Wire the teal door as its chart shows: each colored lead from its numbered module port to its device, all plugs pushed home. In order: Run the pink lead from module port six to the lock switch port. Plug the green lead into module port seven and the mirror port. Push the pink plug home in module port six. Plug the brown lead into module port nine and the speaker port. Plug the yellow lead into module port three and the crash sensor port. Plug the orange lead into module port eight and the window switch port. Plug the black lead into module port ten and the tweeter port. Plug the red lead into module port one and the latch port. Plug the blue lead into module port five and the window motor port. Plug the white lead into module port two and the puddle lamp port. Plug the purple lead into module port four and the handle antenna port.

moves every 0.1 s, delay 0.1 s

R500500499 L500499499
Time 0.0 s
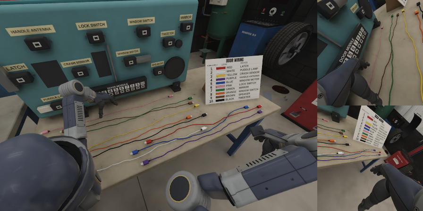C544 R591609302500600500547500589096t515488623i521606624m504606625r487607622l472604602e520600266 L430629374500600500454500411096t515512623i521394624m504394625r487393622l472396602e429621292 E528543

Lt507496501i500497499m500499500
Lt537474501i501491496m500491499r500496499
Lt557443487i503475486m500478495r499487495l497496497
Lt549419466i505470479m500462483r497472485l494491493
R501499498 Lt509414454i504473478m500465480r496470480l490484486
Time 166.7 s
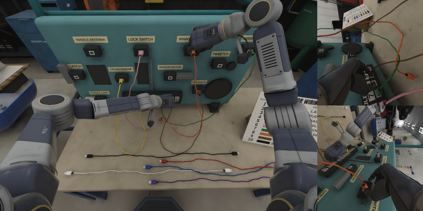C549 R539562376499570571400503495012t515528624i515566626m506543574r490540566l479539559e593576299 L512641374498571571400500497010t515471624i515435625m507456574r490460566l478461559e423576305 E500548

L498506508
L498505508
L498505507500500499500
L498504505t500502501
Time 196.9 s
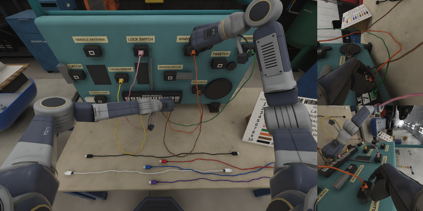C549 R539562376499570571400504495012t515528624i515566626m506543574r490540566l479539559e593576299 L512644371498571570400500498003t515466625i515439626m507455563r490457556l478458550e422578304 E500548

hold
hold
L500500498
hold
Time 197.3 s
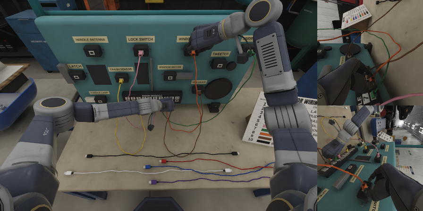C549 R539562376499570571400503495012t515528624i515566626m506543574r490540566l479539559e593576299 L512645371498571570400500497003t515466625i515439626m507455563r490457556l478458550e422578304 E500548

hold
hold
hold
L500500500498504502500
L500499503496507503500
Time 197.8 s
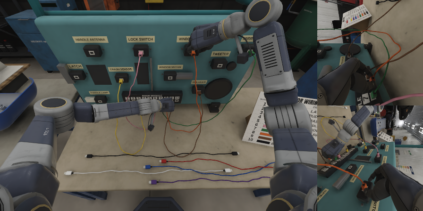C549 R539562376499570571400504495012t515528624i515566626m506543574r490540566l479539559e593576299 L513645371499572569400499500003t515466625i515439626m507455563r490457556l478458550e424574305 E500548

L499496508
L499497509499501501500
L499500507
L499498508
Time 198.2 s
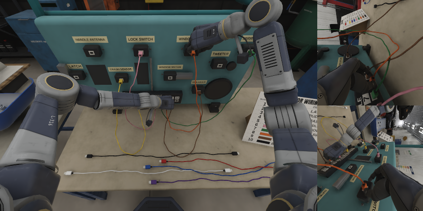C549 R539562376499570571400503495012t515528624i515566626m506543574r490540566l479539559e593576299 L512644375500574568400497504003t515466625i515439626m507455563r490457556l478458550e433558310 E500548

L499499507
L500499506
L499499504
hold
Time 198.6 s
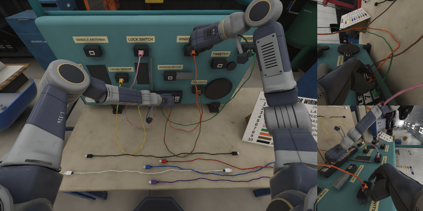C549 R539561376499570571400503495012t515528624i515566626m506543574r490540566l479539559e593576299 L513644378501574567400497504003t516466625i515439626m507455563r490457556l478458550e441552311 E500548

hold
hold
L498499503501502501500t500477492i504523491e504499500
L497499503500504503500t501469486i506531485l500500501e508495500
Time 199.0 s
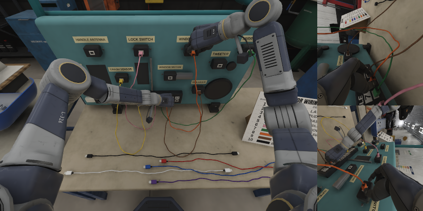C549 R539561377499570571400504495012t515528624i515566626m506543574r490540566l479539559e593576299 L513644378501574568400497506003t517465625i515439626m507455563r490457556l478458550e441552311 E500548

L495500505499503503500t501468485i506532484
L496501507
L496501508
L496500508
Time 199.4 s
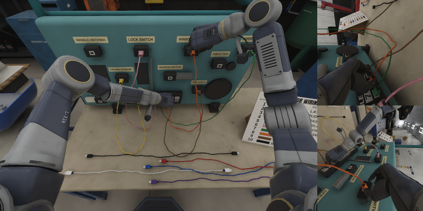C549 R539562377499570571400503495012t515528624i515566626m506543574r490540566l479539559e593576300 L512644379502575566401495509002t517464624i516439626m507455563r490457556l478458551e444550311 E500548

L495501509e502505501
L495501510e501506501
L495501509501499502500
L495501509501499503500
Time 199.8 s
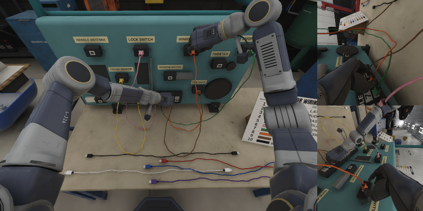C549 R539561377499570571400504495012t515528624i515566626m506543574r490540566l479539559e593576300 L512644380502575566401494510002t518464624i517439626m507455563r490457556l478458551e445550312 E500548

L495501509502499501500t498470486i505533483
L495501509502499499500
L495501509
L496500509
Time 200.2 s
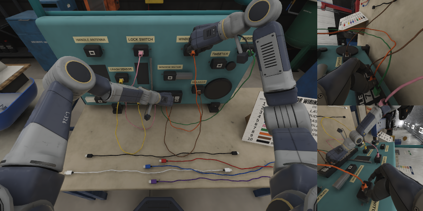C549 R539561377499570571400504495012t515528624i515566626m506543574r490540566l479539559e593576300 L512644380503575566401495510002t518464624i517439626m507455563r490457556l478458551e444550312 E500548

hold
hold
L497501506
hold
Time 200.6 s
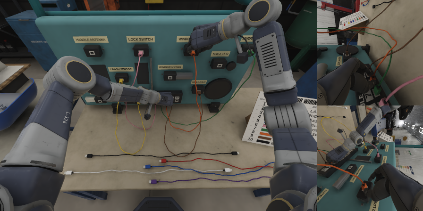C549 R539561377499570571400503495012t515528624i515566626m506543574r490540566l479539559e593576300 L512644380502575566401494510002t517464624i516439626m507455563r490457556l478458551e445550311 E500548

hold
L497500502
L498500499
L498500498
